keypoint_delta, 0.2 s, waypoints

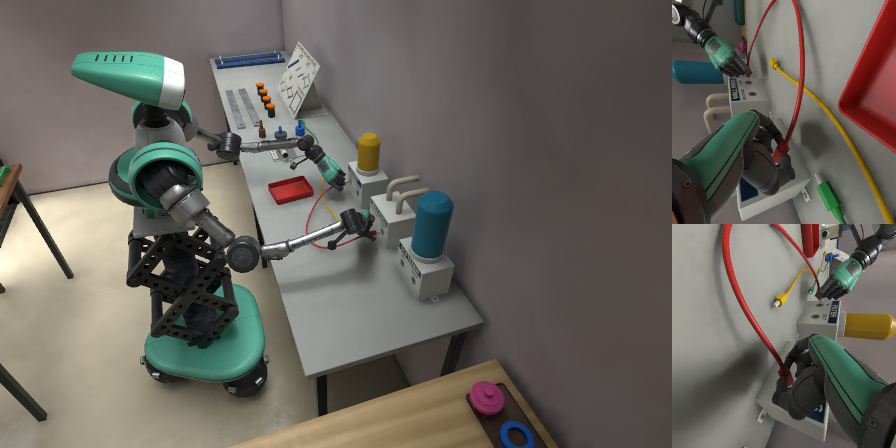R 126 966 1086, 65 74 17, -34 9 94, 6, tips 18 32 107, 19 61 108, 6 46 63, -10 43 56, -22 42 51. L 25 970 1389, 63 74 24, -28 -7 96, 5, tips 18 -33 106, 18 -60 108, 6 -45 63, -10 -43 56, -22 -42 51. Base. Camera 1015, 0 64 76, 100 0 0

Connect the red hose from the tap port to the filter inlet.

R505500502497503505501501494t500507496i501491495m500500499r500500500l500500500 L505501502499503494496502503t500482489i504519487m500500500r500500500l501500501 B500500500
